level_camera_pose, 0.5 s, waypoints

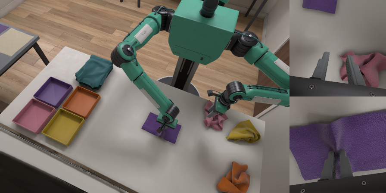R 163 1012 373, -1 100 0, -90 -1 43, 8. L 401 867 405, -24 97 -10, 37 18 91, 33. Base. Camera 1049, 3 86 50, 100 -4 0
R541753343499600500410499543008 L600717351476597490537518591033 B500500500

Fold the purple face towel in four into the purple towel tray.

R541742343499600500410499543006
